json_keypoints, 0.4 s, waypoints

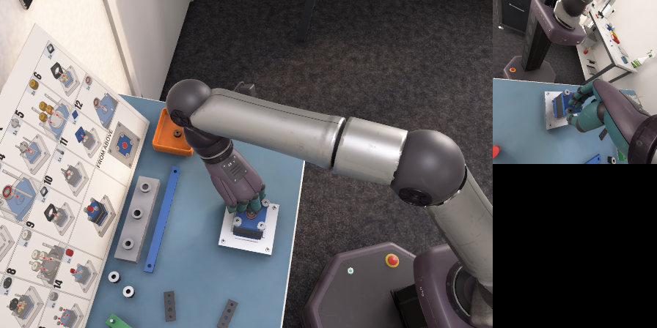R 472 -277 118, 1 0 -100, -52 85 0, 17, tips 15 31 124, 24 63 125, 6 62 125, -10 40 66, -21 39 60. Base. Camera 584 14 925, -15 -40 -91, -97 24 6
{"arm": {"points": [471.6, -277.1, 238.2, 482.0, -292.5, 118.2, 462.9, -261.4, 118.1], "thumb": [15.1, 31.0, 123.9], "index": [23.9, 62.6, 125.5], "middle": [5.8, 62.4, 125.0], "ring": [-9.9, 40.2, 65.9], "little": [-21.0, 39.1, 59.6]}, "base": [0.0, 0.0, 0.000]}

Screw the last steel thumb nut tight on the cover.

{"arm": {"points": [472.6, -277.1, 229.4, 483.1, -291.7, 109.3, 462.3, -261.6, 109.4], "thumb": [15.3, 31.1, 123.9], "index": [23.8, 63.2, 125.6], "middle": [5.8, 61.9, 125.0], "ring": [-10.0, 40.0, 65.5], "little": [-20.7, 39.1, 59.8]}, "base": [-0.1, 0.1, 0.000]}
